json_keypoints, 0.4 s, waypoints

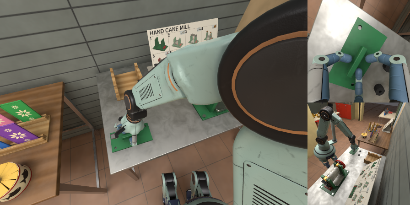R 291 305 20, -6 25 -97, 96 26 0, 36, tips 0 -26 133, 22 13 132, -22 13 132. Base. Camera 64 207 593, 57 -3 -82, -5 -100 0
{"arm": {"points": [298.7, 275.1, 136.0, 264.0, 297.8, 20.0, 317.9, 312.6, 20.2], "thumb": [0.0, -26.2, 132.6], "index": [22.5, 12.8, 132.3], "middle": [-22.2, 13.2, 132.1]}, "base": [0.0, 0.0, 0.000]}

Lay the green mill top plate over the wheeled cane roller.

{"arm": {"points": [298.4, 275.3, 128.1, 265.0, 298.3, 12.0, 317.0, 312.0, 12.2], "thumb": [0.0, -23.3, 132.7], "index": [20.6, 11.9, 132.3], "middle": [-21.6, 12.8, 131.7]}, "base": [-0.2, -0.1, 0.000]}
